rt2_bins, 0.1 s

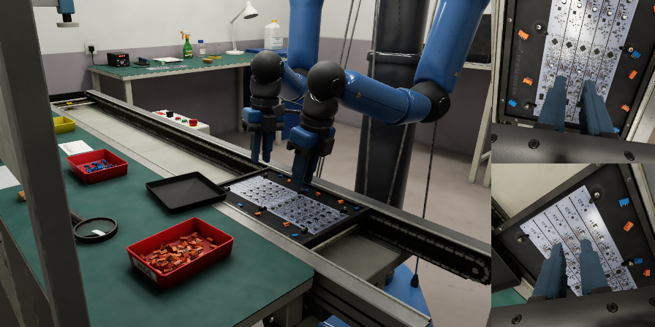R 401 -128 860, 8 -1 -100, -86 51 -7, 20. L 453 26 862, 0 -19 -98, -99 13 -2, 20. Base. Camera 1154 443 1215, -72 -59 -37, -64 77 0

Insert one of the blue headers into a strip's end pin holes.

0 142 132 125 131 130 91 201 121 129 126 114 130 125 199 128 128 128
